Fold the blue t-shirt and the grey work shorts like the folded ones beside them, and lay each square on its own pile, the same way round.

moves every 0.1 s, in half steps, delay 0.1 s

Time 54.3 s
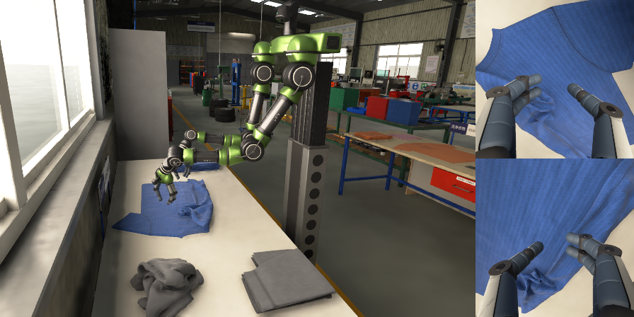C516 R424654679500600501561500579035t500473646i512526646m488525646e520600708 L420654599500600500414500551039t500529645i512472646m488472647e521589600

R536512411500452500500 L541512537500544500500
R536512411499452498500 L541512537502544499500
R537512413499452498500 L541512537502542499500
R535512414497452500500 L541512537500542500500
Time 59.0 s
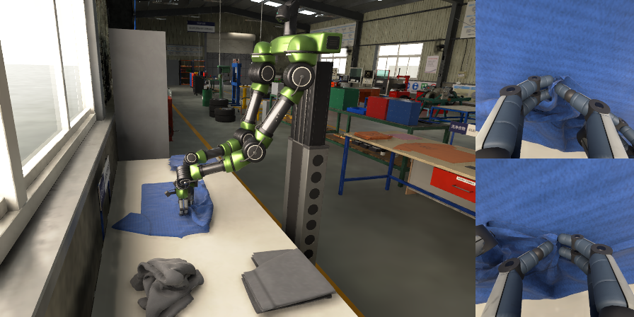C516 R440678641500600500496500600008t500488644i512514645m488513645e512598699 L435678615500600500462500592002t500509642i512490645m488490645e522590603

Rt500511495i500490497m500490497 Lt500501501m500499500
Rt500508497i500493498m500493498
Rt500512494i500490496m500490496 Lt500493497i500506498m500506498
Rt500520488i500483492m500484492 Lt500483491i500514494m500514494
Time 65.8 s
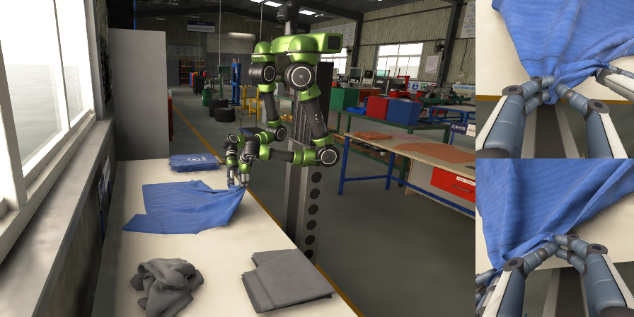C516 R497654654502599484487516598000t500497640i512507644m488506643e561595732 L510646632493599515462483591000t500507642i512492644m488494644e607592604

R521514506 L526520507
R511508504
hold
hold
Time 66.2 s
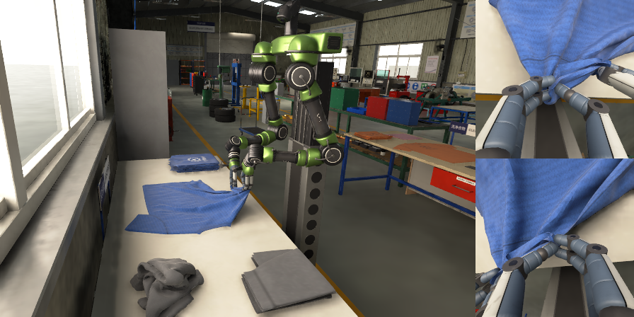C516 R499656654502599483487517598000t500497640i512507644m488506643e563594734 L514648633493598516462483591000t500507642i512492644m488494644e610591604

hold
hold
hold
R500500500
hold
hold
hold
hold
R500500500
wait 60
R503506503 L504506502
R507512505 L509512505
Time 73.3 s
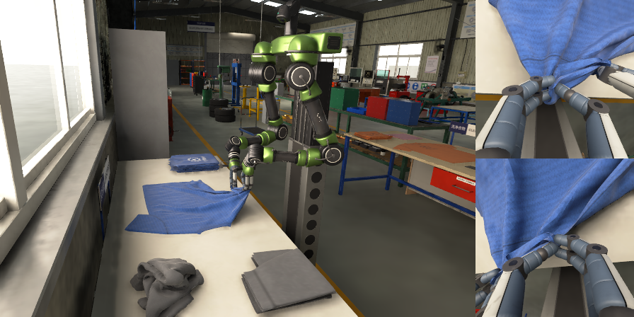C516 R499656654502599483487517598000t500497640i512507644m488506643e563594734 L514648633493598516462483591000t500507642i512492644m488494644e610591604

R510518510 L515520509
R515522511 L519526510
R516524513 L521530513
R516526513 L523534512
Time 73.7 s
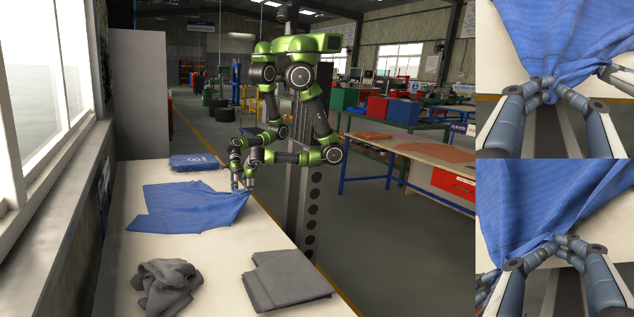C516 R501659656502599483487517598000t500497640i512507644m488506643e564593735 L516652634493598516462483591000t500507642i512492644m488494644e612590602

R516528513 L523534512
R516528513 L521532513
R513524513 L519528510
R510520510t500519489 L516524510
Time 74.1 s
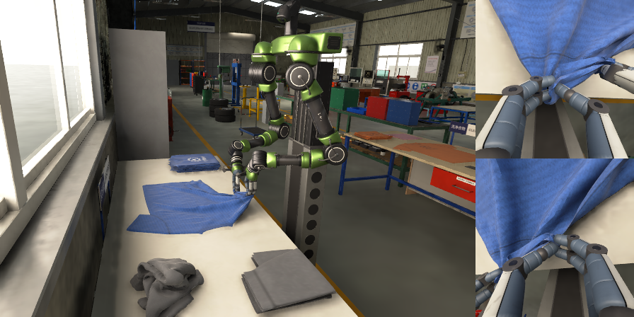C516 R503664658502599483487517598000t500497640i512507644m488506643e566592736 L519658636493598516462483591000t500507642i512492644m488494644e613589599

R505514509t500512494i500488495m500489495 L513516503t500485492i500512494m500511494
R500506510t500497501i500500499m500501500 L509508498t500499500i500500499m500499500
R498502510t500485505i500510502m500511503 L505502493t500511503i500490502m500489502
R498500510t500485505 L504500489t500512504m500489503
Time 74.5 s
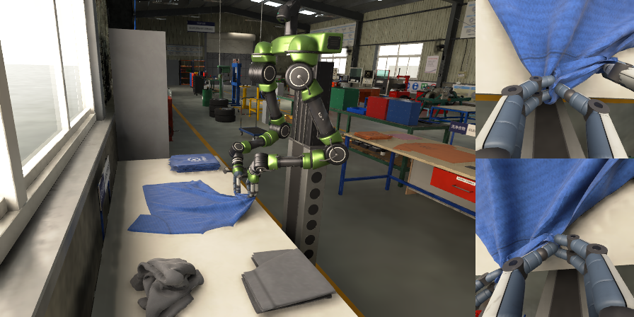C516 R504665659502599483487517598000t500493642i512509644m488508644e567592736 L521660636493598516462483591002t500509643i512490645m488491645e614588598

R498500510t500482504i500514503m500514503 L502498490t500516503i500487502m500484502
R498500510t500493501i500506501m500506501 L502498490t500507501i500494501m500493501
R496500511t500493500i500508500m500508500 L502500490t500507500i500493501m500493500
R496500511t500497500i500503500m500504500 L502500490
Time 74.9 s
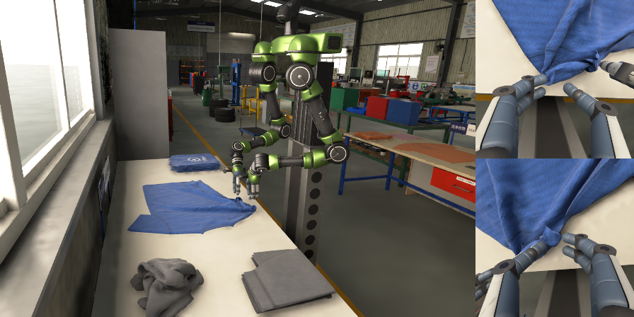C516 R504665660502598483487517598025t500478646i512520647m488519647e568591736 L521660635493598516462483591026t500522645i512480646m488479647e615588600

R496500511t500494500i500507500m500507500 L502500490t500506500i500493500m500494500
R498500510t500496500i500504500m500504500 L502500490t500503500i500496500m500496500
R498500510t500494500i500507500m500507500 L504500489t500506500i500494500m500494500
R496498511 L504498489t500504500
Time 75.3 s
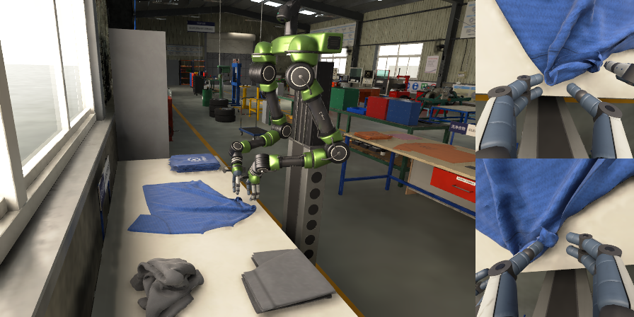C516 R503665662502599483487517598038t500472646i512527646m488527647e569591734 L522660633493598516462483591039t500529645i512473647m488472647e616587602

R488490517502506499500 L504494489499496498500
R478480523504512499500 L504488486499494498500i500498500
R470472530506516501500t500499500 L506482482496488498500
R464466535507520499500 L508476478495484497500
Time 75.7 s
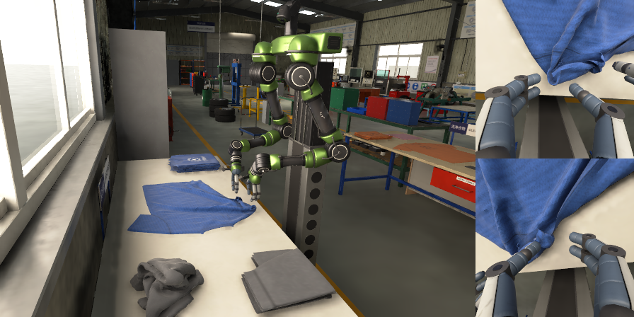C516 R501664665502599484491516598044t500469646i512530646m488530647e571591732 L522659631493599516460483590044t500531645i512470647m488470647e617587604

R461462537507522499500 L510472474493480495500
R458460540509524498500 L510468471493480495500
R455458543510526500500 L511466470492478494500
R453458544510528500500 L511464470491476495500
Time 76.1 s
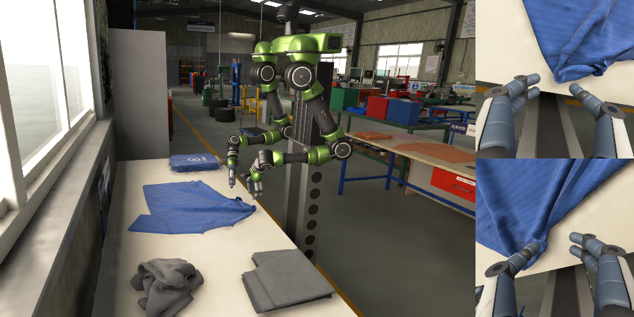C516 R494657672501599488505512599045t500469646i512531646m488530647e574591726 L524653627495599511449488585045t500531645i512470647m488469647e621584606

R453458544510528500500 L512462467491474495500
R453458544510526500500 L512462467491474495500
R453456544510526500500 L512462467492476494500
R455458543509526498500 L510464468492476494500
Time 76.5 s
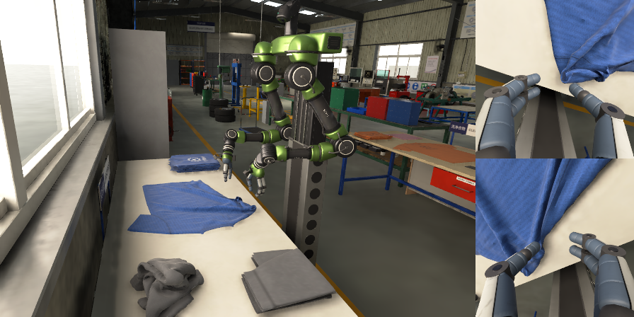C516 R486650679500600493519507598045t500469646i512531646m488530647e573592721 L526647621497600506438493578045t500531645i512470647m488469647e624582609

R456460541509526498500 L510468471493478495500
R458462540509524498500 L510470474493480495500
R461464537507522499500 L509474477493484495500
R465468534507520499500 L508478481495486497500
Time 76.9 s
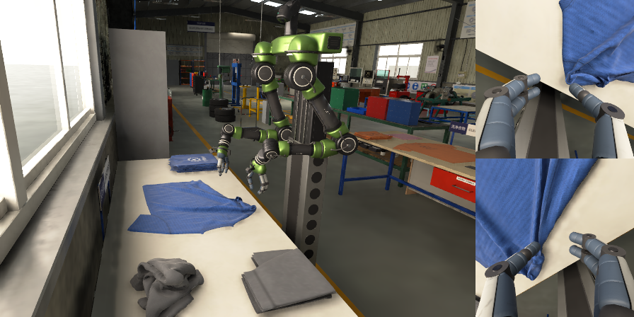C516 R480644685500600498533502595045t500469646i512531646m488530647e570594717 L528643617499600502429498570045t500531645i512470647m488469647e626580611

R477478522 L504486486
R487488513
R494494505
hold
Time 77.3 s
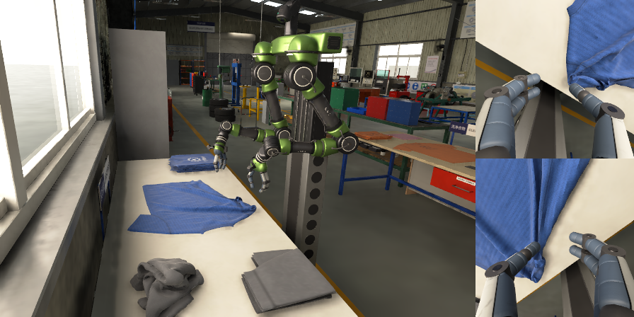C516 R477641688500600499538500593045t500469646i512531646m488530647e568595716 L528641615500600501426499568045t500531645i512470647m488469647e627579613

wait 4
L498500501
hold
hold
hold
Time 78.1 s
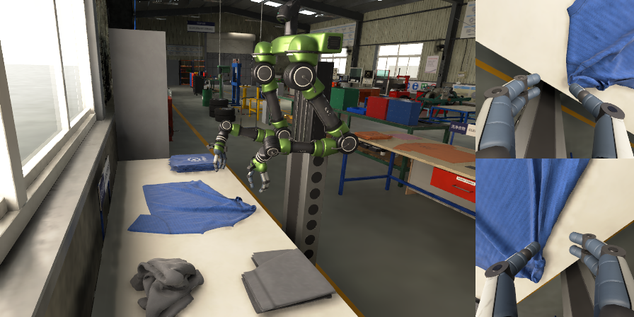C516 R477641688500600500538500593045t500469646i512531646m488530647e568595715 L528641615500600501426499568045t500531645i512470647m488469647e627579612

hold
L497500500
R497500500 B499500500
R494500499 L494500499 B497501500
R490500500 L493500501 B496501500
R490500500 L490500500 B496501500
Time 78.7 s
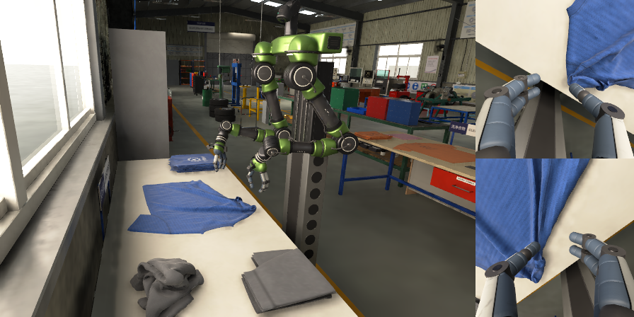C516 R477641688500600500538500593045t500469646i512531646m488530647e568595715 L528641615500600501426499568045t500531645i512470647m488469647e627580612

R487500500 L487500500 B495501500
R484500500 L484500500 B493502500
R482500500 L482500500 B492502500
R479498499 L479500499 B492503500
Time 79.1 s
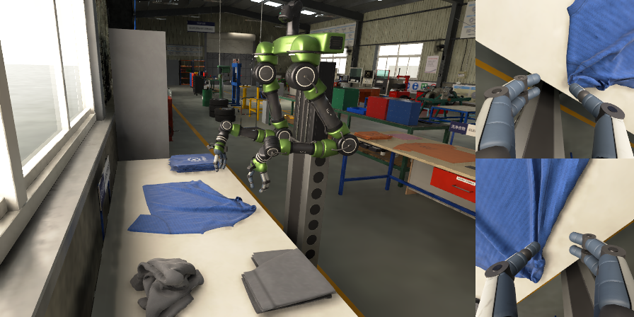C516 R477641688500600500538500593045t500469646i512531646m488530647e569596715 L529641615500600501426500568045t500531645i512470647m488469647e628582612

R477498501 L476500499 B492503500
R473498499 L473500499 B491503500
R470500499 L470500499 B489502500
R470500499 L470500501 B488503500
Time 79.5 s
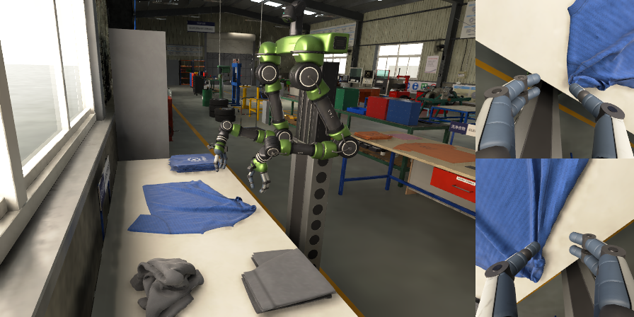C516 R477641688500600500538500593045t500469646i512531646m488530647e569597714 L529641615500600501426499568045t500531645i512470647m488469647e628585611

R470500501 L470498501 B488503500
R469498500 L469498500 B488504500
R463500499 L465498498 B487504501
R462500498 L462500498 B486504501
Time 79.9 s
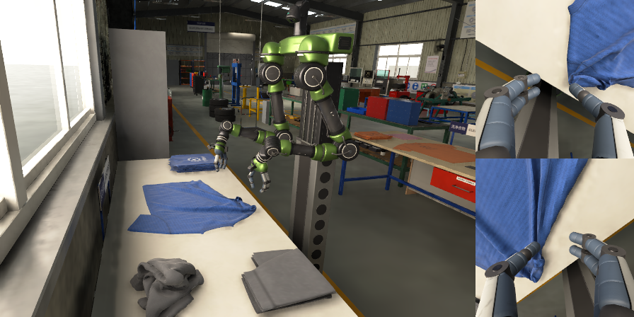C516 R478641688500600500538500593045t500469646i512531646m488530647e569599714 L529641615500600500426499568045t500531645i512470647m488469647e628588610

R460500499 L460500499 B486504500
R462498501 L459500500 B485504500
R459498500 L457498499 B485504500
R459498500 L457500499 B484504500
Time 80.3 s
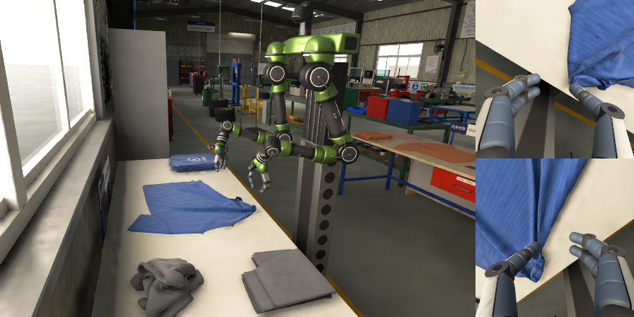C516 R478641688500600500538500593045t500469646i512531646m488530647e569600713 L529641615500600501426499568045t500531645i512470647m488469647e628592609

R456500500 L457500499 B484505500
R456500500 L456500500 B484505500
R456498500501502502500 L455498498 B484505500
R455498498 L455498498 B483504500
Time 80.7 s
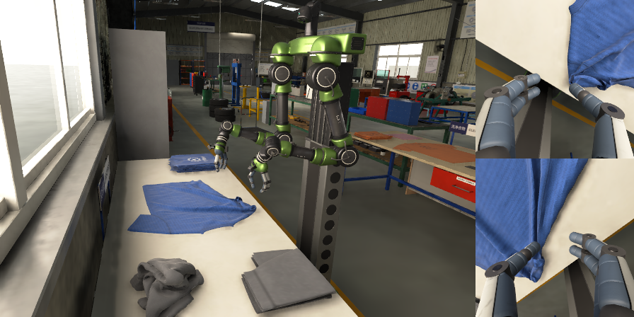C516 R478641688500600500538500593045t500469646i512531646m488530647e569601712 L530641615500600500426500568045t500531645i512470647m488469647e628595609

R456498500 L453498500 B483504500
R456498500 L454498501 B483505500
R454498501 L454498501 B484505501
R455498498 L456500500 B484505501
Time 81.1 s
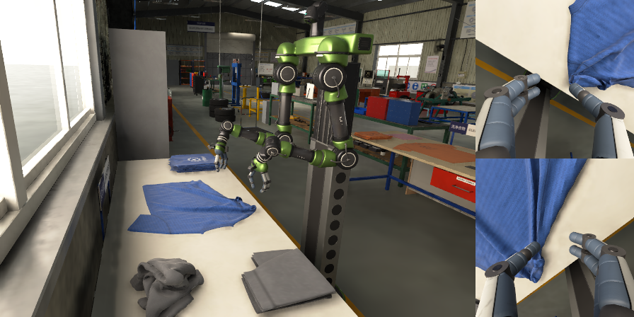C516 R478641688500600500539500592045t500469646i512531646m488530647e569601712 L529641615500600501426500568045t500531645i512470647m488469647e628597609

R455498498 L455500498 B484504500
R456500500 L455500498 B483504500
R457498502 L457498499 B484504500
R459498500 L459498500 B484505500
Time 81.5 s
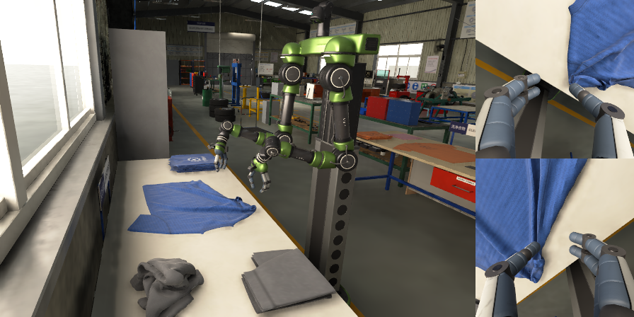C516 R478641688500600500538500592045t500469646i512531646m488530647e569601712 L529641615500600501426500567045t500531645i512470647m488469647e628599608

R460498499 L459498500 B485505500
R459498497 L460500499 B485504500
R460498499 L460498499 B486504500
R462500501 L462498501 B486504500
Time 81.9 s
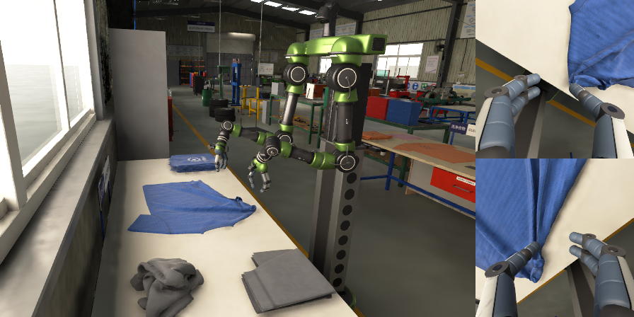C516 R478641688500600500539500592045t500468646i512531646m488530647e570600711 L530641615500600501426500567045t500531645i512470647m488469647e627601608

R464498501 L463498499 B487504500
R466498500 L466498500 B488503500
R469498500 L467498498 B488503500
R469498500 L469500500 B489503501
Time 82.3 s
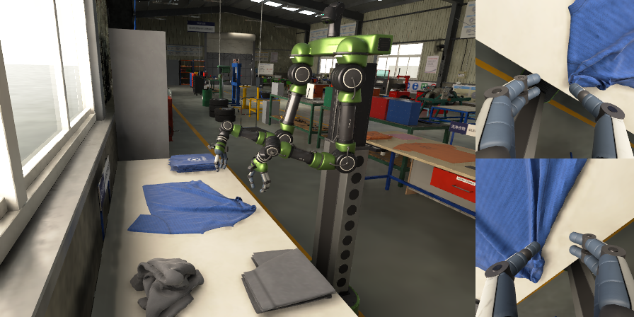C516 R478641689500600500538500592045t500469646i512531646m488530647e570599711 L529641615500600501426500567045t500531645i512470647m488469647e627601608

R473500499 L472500500 B490503501
R473498499 L474498500 B490503500
R476500499 L476498499 B491503500
R479498499 L480498498 B492502500
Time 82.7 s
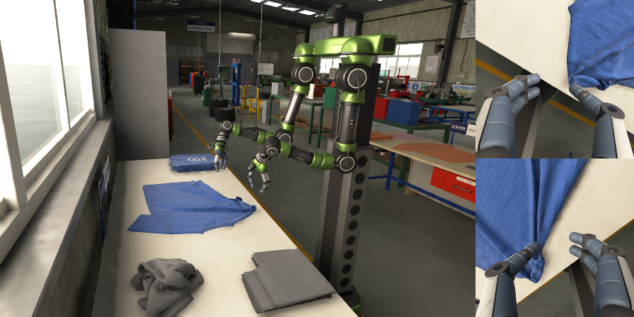C516 R478641688500600500538500592045t500469646i512531646m488530647e570598711 L529641615500600501426500567045t500531645i512470647m488469647e627601608

R482498500 L482498500 B493502500
R484498500 L482500500 B494502500
R486498501 L486500499 B495501500
R489498499 L489500499 B496501500
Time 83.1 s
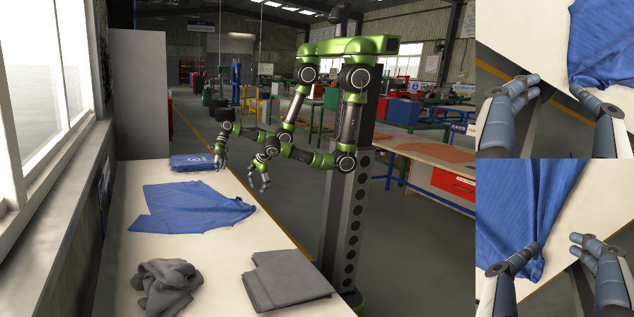C516 R477641688500600500538500592045t500469646i512531646m488530647e569598711 L529641615500600501426500567045t500531645i512470647m488469647e627601608

R492498499 L492498499 B497501500
R496498501 L494498499 B498501500
R497498500 L497498500
hold
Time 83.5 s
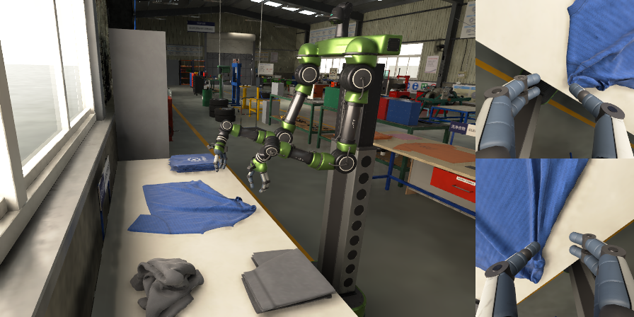C516 R477641688500600500538500592045t500469646i512531646m488530647e569597711 L528641615500600501426499567045t500531645i512470647m488469647e626601607

hold
hold
hold
R513504487500502500500t500503500i500498500m500497500 L496504498t500498500i500502500m500503500
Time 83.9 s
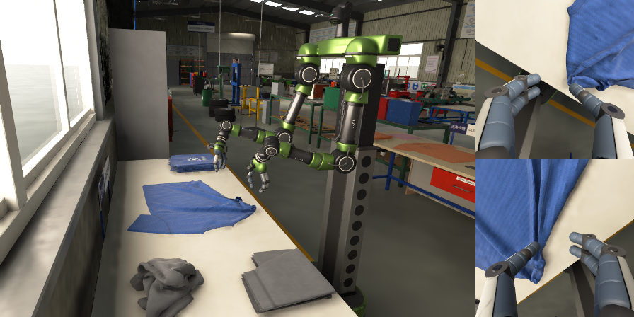C516 R477641688500600500538500592045t500469646i512531646m488530647e569597711 L528641615500600501426500567045t500531645i512470647m488469647e626601607

R522510474500506500500t500505500i500495500m500495500 L492510496t500495499i500504499m500504499
R535518458500508500500 L482518494t500498500i500502500m500502500
R543522449500510500500t500508498i500494499m500494499 L478522492t500493499i500506499m500506499
R550526438500512500500t500501500i500499500m500499500 L472528492t500501500i500500501m500500501
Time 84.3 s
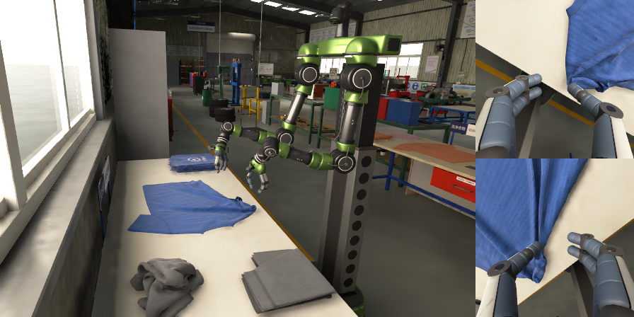C516 R479643685500600500540500591037t500473646i512527646m488526647e572598710 L527642615500600501426500567039t500528645i512472646m488472646e625601607

R556530430500514500500 L470530491i500499500m500499500
R561532424498516501500 L467534491
R566536420498516501500 L464536491
R568538416498518501500 L462538492
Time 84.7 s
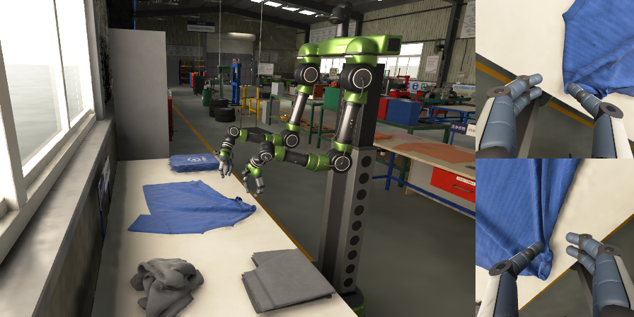C516 R488648673500600500548500588034t500474646i512526646m488525647e582600709 L521648613500600501426500567039t500529645i512472647m488472646e619601607

R569538414500518500500 L461538491
R569538414500518500500 L461538491
R569538414500516500500 L463538489
R566536417498516501500 L463536489
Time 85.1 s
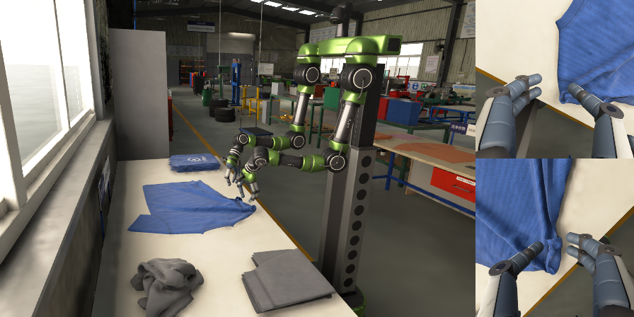C516 R499654660500600501556499583035t500474646i512526646m488525647e589601709 L515654612500600501426500567040t500529645i512472646m488472646e613600606

R564536421497516500500 L465534490
R558532429497514500500 L467530491498500501500
R553528436497514500500 L471528493
R547524443500512500500 L475524495
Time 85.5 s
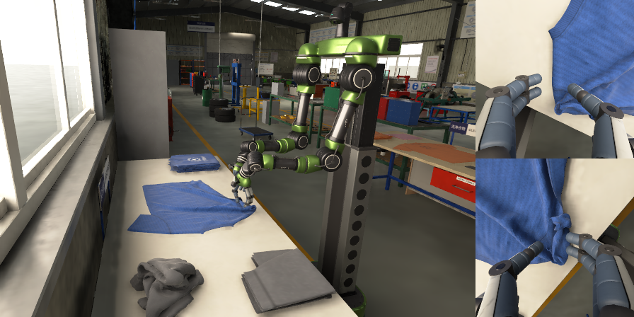C516 R509660647500600500563500577035t500474646i512526646m488525647e592601709 L509660610500600500426500567040t500529645i512472646m488472646e607598606

R539520453500510500500 L481520495
R526512468 L487512497
hold
R506502495
